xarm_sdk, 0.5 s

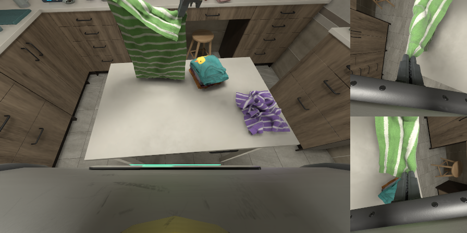R 578 -22 1163, 46 23 -86, 88 4 48, 2. L 567 194 1225, 48 -18 -86, -88 -5 -48, 2. Base. Head 0 62. Camera 104 0 1333, 47 0 -88, 0 -100 0
right.set_servo_cartesian([578.0, -21.6, 1162.9, 150.8, -10.4, 98.7])
right.set_gripper_position(13)
left.set_servo_cartesian([566.7, 194.2, 1224.6, -151.1, -10.7, -92.5])
left.set_gripper_position(17)
base.move(0.0, 0.0, 0.0)
head.move(-0.1, 62.0)

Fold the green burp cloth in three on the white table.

right.set_servo_cartesian([521.1, -23.8, 1111.9, 158.4, -11.1, 97.3])
right.set_gripper_position(0)
left.set_servo_cartesian([504.7, 190.8, 1175.0, -158.8, -11.3, -91.4])
left.set_gripper_position(0)
base.move(0.1, 0.0, 0.0)
